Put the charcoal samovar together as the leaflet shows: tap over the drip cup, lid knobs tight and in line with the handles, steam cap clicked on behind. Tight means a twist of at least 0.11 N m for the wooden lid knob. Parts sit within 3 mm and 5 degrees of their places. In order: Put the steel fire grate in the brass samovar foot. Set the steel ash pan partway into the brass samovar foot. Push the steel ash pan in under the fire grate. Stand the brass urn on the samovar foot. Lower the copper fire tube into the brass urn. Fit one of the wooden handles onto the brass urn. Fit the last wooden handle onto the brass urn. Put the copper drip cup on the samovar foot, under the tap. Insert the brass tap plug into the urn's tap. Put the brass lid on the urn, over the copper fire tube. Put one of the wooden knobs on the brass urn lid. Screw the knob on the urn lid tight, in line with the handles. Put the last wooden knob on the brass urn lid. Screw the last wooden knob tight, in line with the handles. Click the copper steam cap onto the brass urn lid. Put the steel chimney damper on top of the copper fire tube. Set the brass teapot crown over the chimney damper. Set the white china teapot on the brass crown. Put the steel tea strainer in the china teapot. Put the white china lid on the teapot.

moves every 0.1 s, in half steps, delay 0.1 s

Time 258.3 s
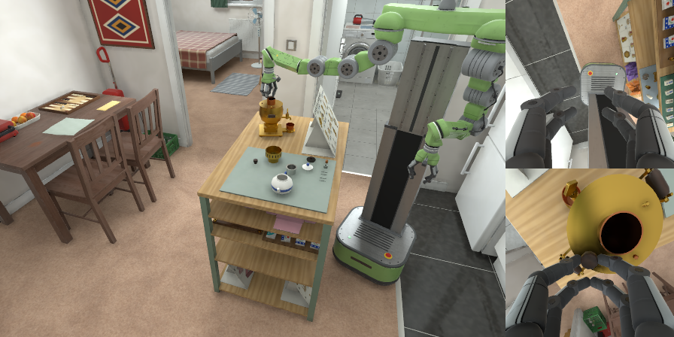C536 R520685692500600499430500428020t519482646i518518646m482507642r482494642e587626650 L692721526500600500422500562040t518528646i518472646m482472646r482528646e759673565

R513496499500524502500
R516496502500550500500
R520496503500574500500
R520496503500588500500
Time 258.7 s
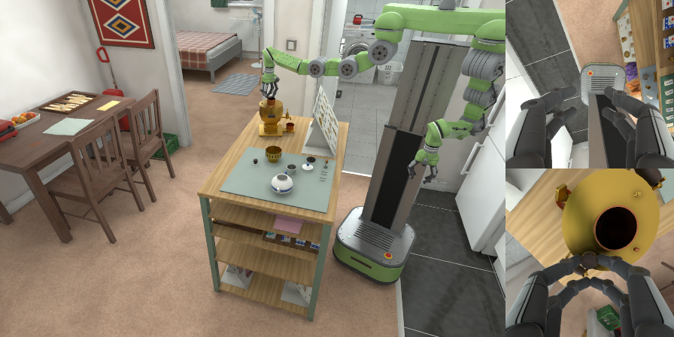C536 R521685693500600499416500446020t518482646i518518646m482507642r482494642e588627650 L692721526500600500422500562040t518528646i518472646m482472646r482528646e759673565

R522498501500594500500
R523498499500594500500
R523498497500594500500
R522496495500594500500
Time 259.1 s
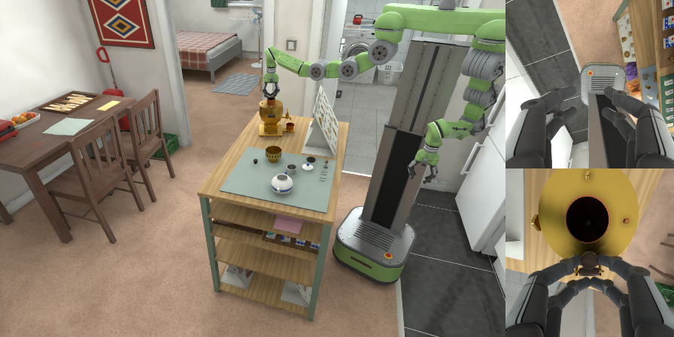C536 R524685693500600500400500509020t518482646i518518646m482507642r482494642e590631650 L692721526500600500422500562040t518528646i518472646m482472646r482528646e759673565

R520498493500582500500
R516496494500566500500t500509497i500487496m500497499r500503499
R512498495498540500500t500503499i500496499m500499500r500501500
Rt500499500i500501500m500501500r500499500
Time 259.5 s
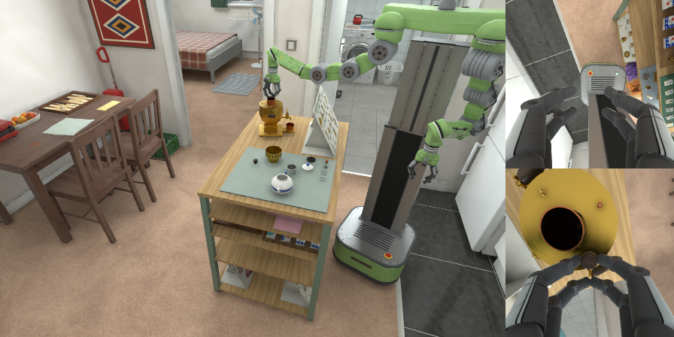C536 R526685693500600500419500559021t518482646i518518646m482507642r482494642e591635650 L692721526500600500422500562040t518528646i518472646m482472646r482528646e759673565

R506498499500482500500t500499500i500501500m500501500r500499500
R501498502500452500500t500499500i500502500m500502500r500498500
R498498501500426500500t500498500i500502500m500502500r500498500
R496498501500412500500m500502500r500498500
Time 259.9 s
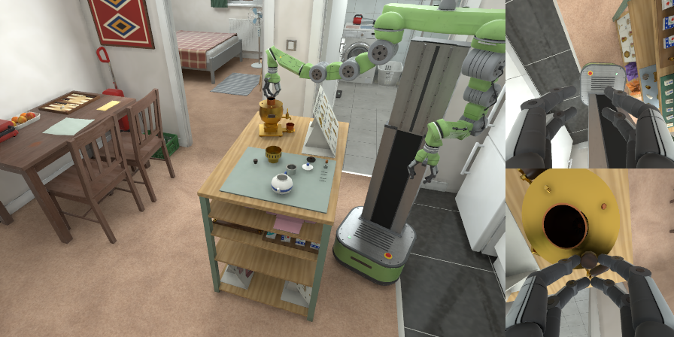C536 R525685693500600499410500543025t518479647i518520647m482509643r482492643e591634650 L692721526500600500422500562040t518528646i518472646m482472646r482528646e759673565

R494498501500406500500i500500499
R494498499500404502500t500501500m500507502r500493502
R495496495500404502500t500501500i500501500m500509503r500491503
R496498491501406502500m500509503r500491503e484464498
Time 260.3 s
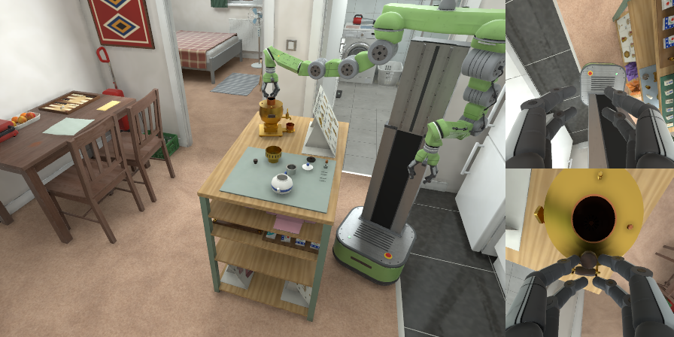C536 R522685693500600499403500478026t518479647i518520646m482513644r482488644e589630651 L692721526500600500422500562040t518528646i518472646m482472646r482528646e759673565

R498496491502418500500r500494502e484468498
R502498490500434500500t500503500i500498500m500500501r500500501e484476500
R506498493500458500500t500505500i500496500m500497501r500503501e485484503
R507498496500480500500t500505500e489486502
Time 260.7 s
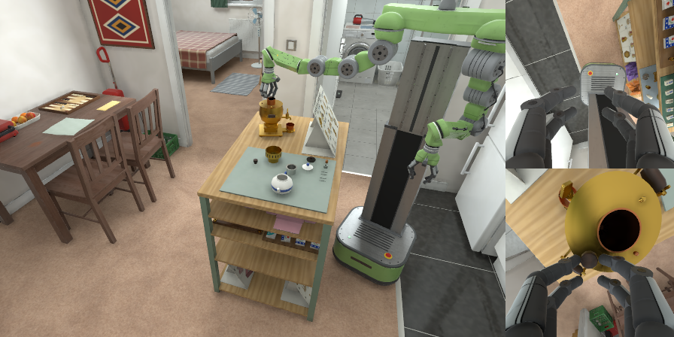C536 R520685692500600500428500431025t518480647i518520646m482519646r482482646e587626650 L692721526500600500422500562040t518528646i518472646m482472646r482528646e759673565

Rt500500499i500499500m500497500
Rt500505498i500494498m500495498r500505498
Rt500509496i500488495m500490495r500511495
Rt500513496i500483494m500486494r500514494
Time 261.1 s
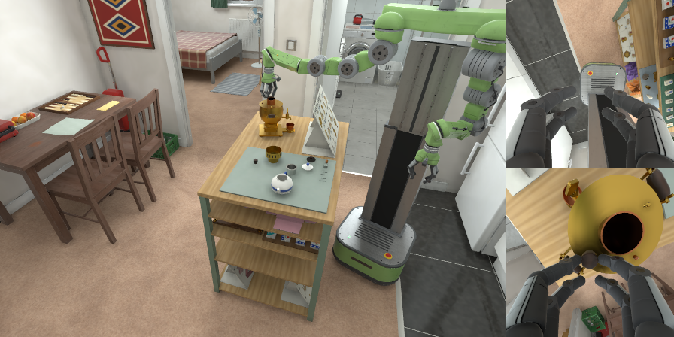C536 R520685692500600500431500427022t518481647i518519646m482514645r482486646e587626650 L692721526500600500422500562040t518528646i518472646m482472646r482528646e759673565

Rm500490496
Rt500512496
Rt500515494i500480492m500492496r500508496
Rt500522490i500471486m500483491r500517490
R509498496500504500500t500523489i500469484m500481489r500519489
R511498498500516500500t500524489i500468484m500481490r500519489
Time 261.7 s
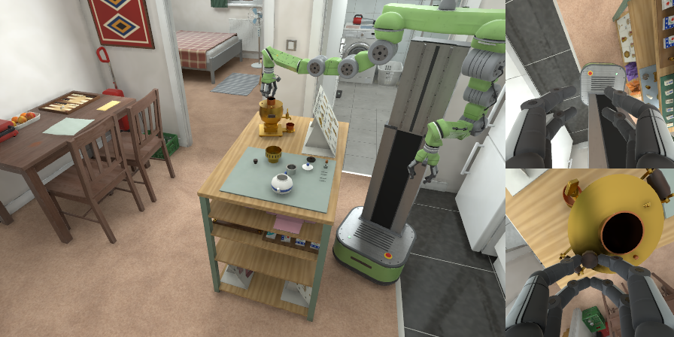C536 R520685692500600500431500427020t518483646i518518646m482506642r482495642e587626650 L692721526500600500422500562040t518528646i518472646m482472646r482528646e759673565

R513498499500528502500
R512498501500534502500
R512498501500536500500
R512498501500536500500
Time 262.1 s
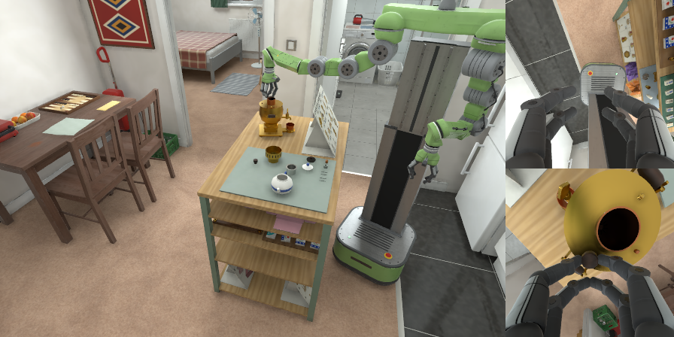C536 R521685693500600499420499440019t518483646i518518646m482505642r482495642e588627650 L692721526500600500422500562040t518528646i518472646m482472646r482528646e759673565

R512498501500536500500
R514498501500536500500
R513498499500534500500
R511498498500522500500
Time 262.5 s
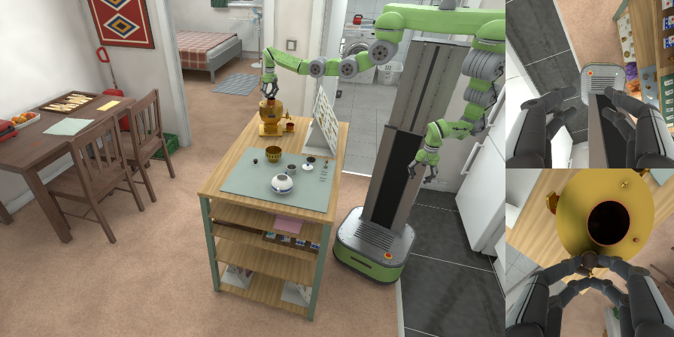C536 R522685693500600499408500461019t517483646i518518646m482505642r482495642e588628651 L692721526500600500422500562040t518528646i518472646m482472646r482528646e759673565

R509498498500510500500
hold
hold
hold
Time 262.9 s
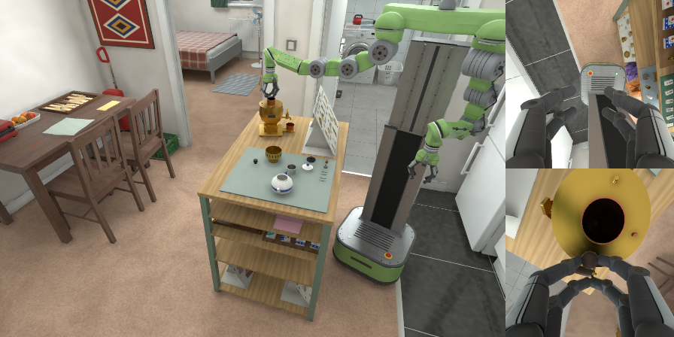C536 R522685693500600499405500470019t517483646i518517646m482505642r482495642e588628651 L692721526500600500422500562040t518528646i518472646m482472646r482528646e759673565

Rt501512495i500483493m500490495r500510495
Rt500501500i500499500m500499500r500501500
Rt500499500i500501500m500501500r500499500
R509498498t500499500i500502500m500501500r500499500
Rt500499500i500502500m500502500r500499500
Rt500498500i500502500m500502500r500498500
Rt501494499i500506500m500512502r500488502
Rt501494499i500505500m500514503r500486503
Rt501497500i500503500m500512503r500487503
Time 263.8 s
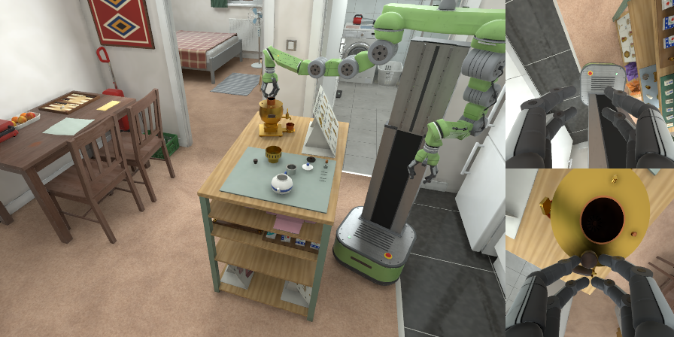C536 R522685693500600499404500470031t518476646i518523646m482514644r482486644e588628651 L692721526500600500422500562040t518528646i518472646m482472646r482528646e759673565

Rm500507502r500492502
R509488496i500501500m500505501r500495501
R509468496
R512456484501492502500m500503500r500498500
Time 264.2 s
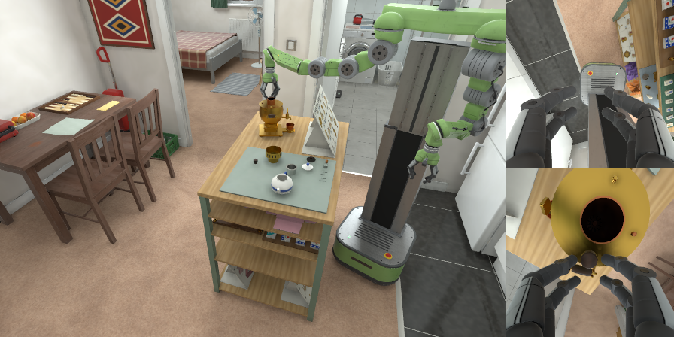C536 R522683693500600499404500470035t518475647i518525646m482524646r482476646e588628651 L692721526500600500422500562040t518528646i518472646m482472646r482528646e759673565

R518458467500478502500t500499500
R523468446500464500500e505502470
R526474432500452498500
R529482421500446498500
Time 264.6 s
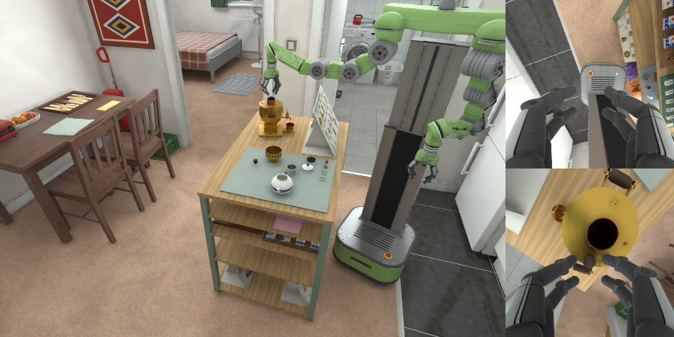C536 R524676688499600500409499458036t518474647i518526646m482526646r482475646e591629647 L692721526500600500422500562040t518528646i518472646m482472646r482528646e759673565

R530488419499442498500
R530490419499442498500
R530492419499442498500
R529492421499442498500e519492455
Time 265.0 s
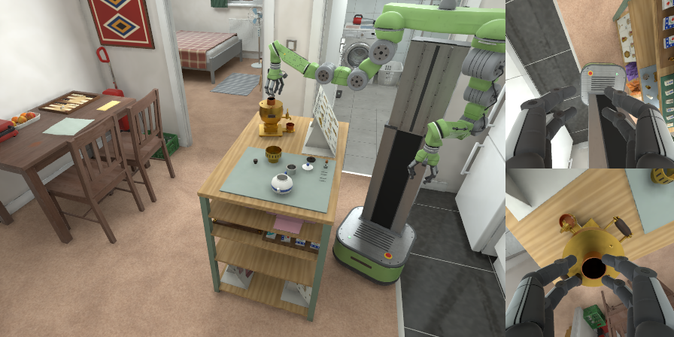C536 R528673672499600501432500426036t518474647i518526646m482526646r482475646e597632637 L692721525500600500422500562040t518528646i518472646m482472646r482528646e759673565

R529492421499444498500e520484458
R528494426499448498500e518486461
R524494436499454498500
R520496449499462498500
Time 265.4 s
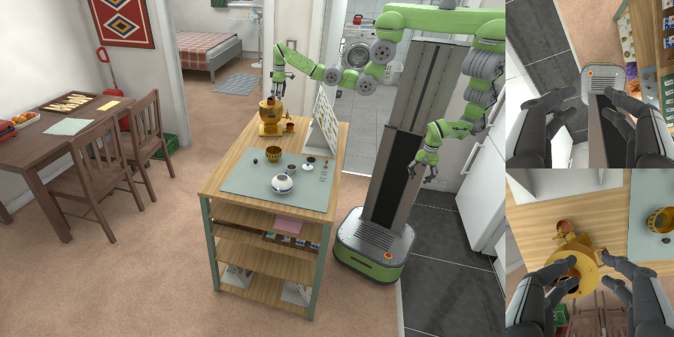C536 R533671656499600500465500406036t518474647i518526646m482526646r482475646e604631628 L692721526500600500422500562040t518528646i518472646m482472646r482528646e759673565

R515498462499472498500
R511500478498484500500
R509500490
R507500498500498500500
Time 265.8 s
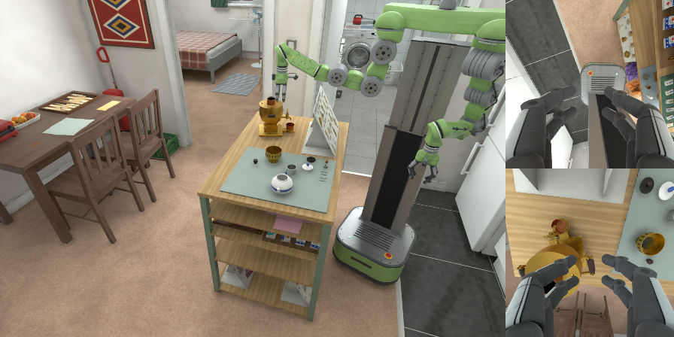C536 R536670648500600500486500401036t518474647i518526646m482526646r482475646e608630624 L692721526500600500422500562040t518528646i518472646m482472646r482528646e759673564

hold
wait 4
R506500501
hold
hold
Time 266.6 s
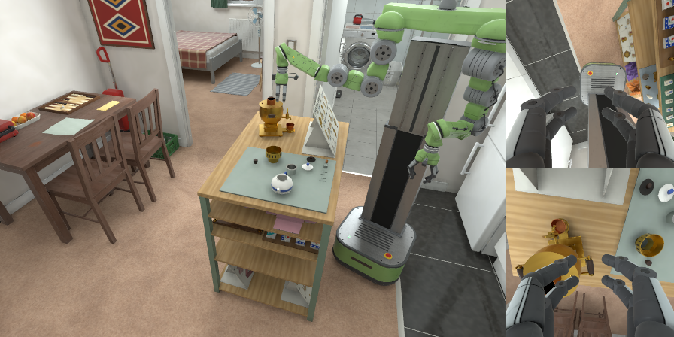C536 R536670648500600500486500401036t518474647i518526646m482526646r482475646e608630623 L692721526500600500422500562040t518528646i518472646m482472646r482528646e759673565

hold
B503501500
B512504500
B524509500
B537513500
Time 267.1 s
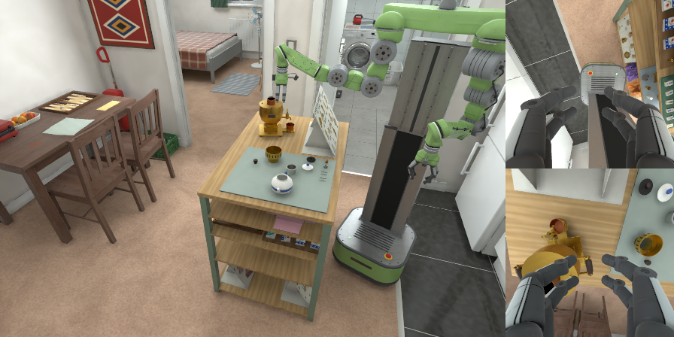C536 R535670646500600500486499401036t518474647i518526646m482526646r482475646e607630622 L691721524500600500422500562040t518528646i518472646m482472646r482528646e759673563

B547517499
B553519499
B555520499
B554519500
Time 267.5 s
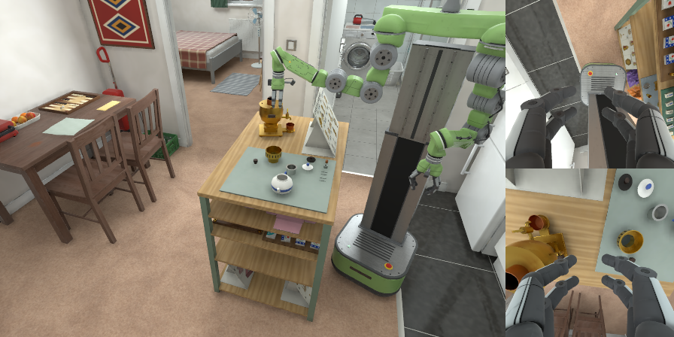C536 R528670625500600500486500401036t518474647i518526646m482526646r482475646e601630604 L684721503500600500422500562040t518528646i518472646m482472646r482528646e752673545

B549518500
B539514500
B528510500
B515505500
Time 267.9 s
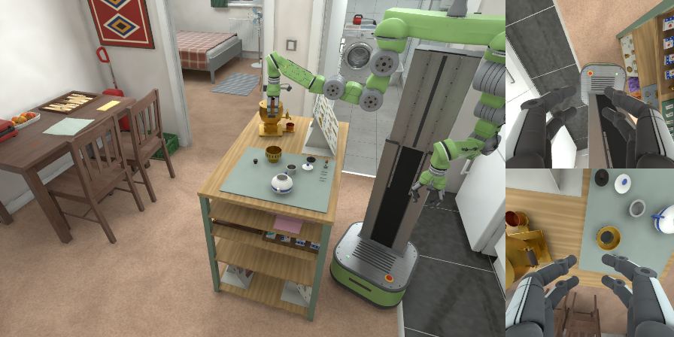C536 R521670605500600500486500401036t518474647i518526646m482526646r482475646e594630582 L677721483500600500422500562040t518528646i518472646m482472646r482528646e745672522

hold
hold
hold
hold
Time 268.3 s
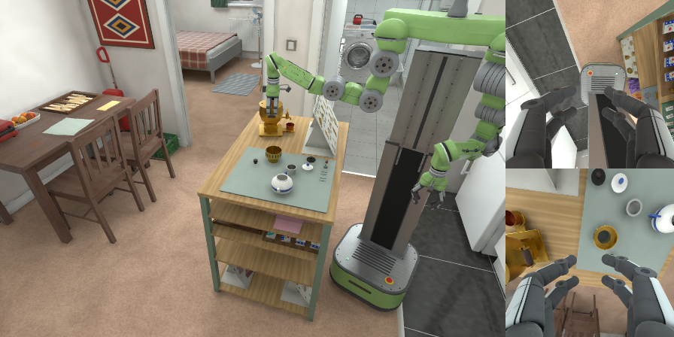C536 R521670606500600500486500401036t518474647i518526646m482526646r482475646e593630581 L677721483500600500422500562040t518528646i518472646m482472646r482528646e745672521

hold
hold
hold
R506500501
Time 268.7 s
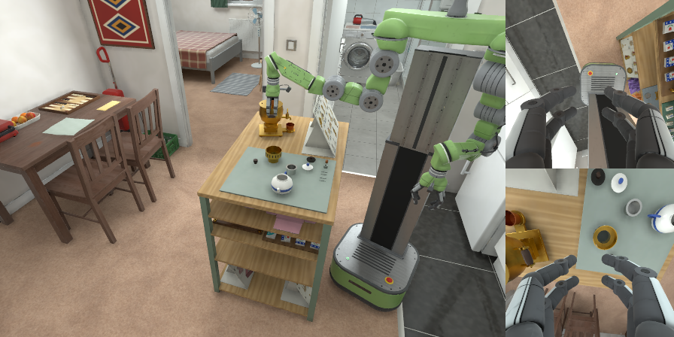C536 R521670604500600500486500401036t518474647i518526646m482526646r482475646e593630580 L677721482500600500422500562040t518528646i518472646m482472646r482528646e744673521

hold
hold
R496518493 Le485522484
R484540480500498500500 L502502499
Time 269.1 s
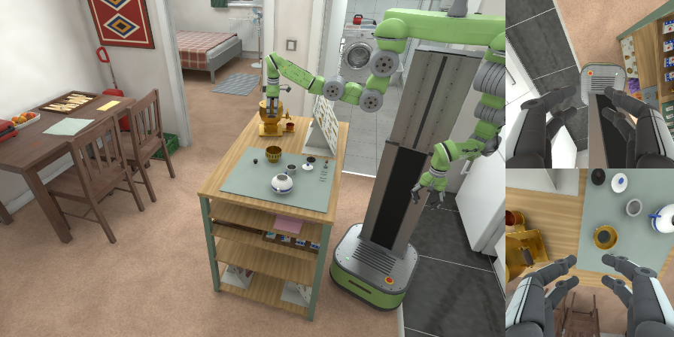C536 R521672605500600500486500401036t518474647i518526646m482526646r482475646e593631580 L677721482500600500422500562040t518528646i518472646m482472646r482528646e744673521

R471564468500496500500
R461578464
R457592463500496502500
R457592463500496502500
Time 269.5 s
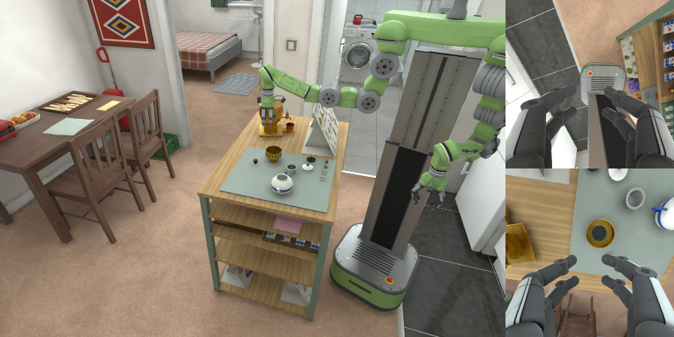C536 R512687598501600500489500401036t518474647i518526646m482526646r482475646e587641578 L677721482500600500422500562040t518528646i518472646m482472646r482528646e744675521

R458592461500496502500
R460592462501496502500
R458592459501494504500
R460590462
